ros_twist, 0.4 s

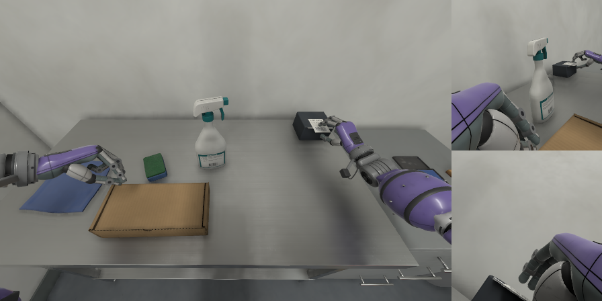R 668 -376 80, 82 22 -53, 51 15 85, 29, tips 15 25 124, 23 69 125, 6 69 125, -10 41 66. L 397 260 155, -4 -52 -85, -87 44 -23, 0, tips 15 -42 124, 24 -50 125, 6 -50 125, -10 -41 61. Base. Head 0 47. Camera 171 0 498, 68 0 -73, 0 -100 0

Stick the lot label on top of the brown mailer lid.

right_twist: {linear: {x: 0.000, y: 0.000, z: 0.000}, angular: {x: 0.00, y: 0.00, z: 0.00}}
right_gripper: {position: 0.024}
right_thumb: {thumb_x: -0.001, thumb_y: 0.012, thumb_z: 0.001}
right_index: {index_x: 0.000, index_y: -0.012, index_z: 0.000}
right_middle: {middle_x: 0.000, middle_y: -0.010, middle_z: 0.002}
right_ring: {ring_x: 0.000, ring_y: 0.000, ring_z: 0.000}
left_twist: {linear: {x: 0.000, y: 0.000, z: 0.000}, angular: {x: 0.00, y: 0.00, z: 0.00}}
left_gripper: {position: 0.000}
left_thumb: {thumb_x: 0.000, thumb_y: 0.000, thumb_z: 0.000}
left_index: {index_x: 0.000, index_y: 0.000, index_z: 0.000}
left_middle: {middle_x: 0.000, middle_y: 0.000, middle_z: 0.000}
left_ring: {ring_x: 0.000, ring_y: 0.000, ring_z: 0.000}
cmd_vel: {linear: {x: 0.000, y: 0.000}, angular: {z: 0.000}}
head: {pan: 0.00, tilt: 0.00}
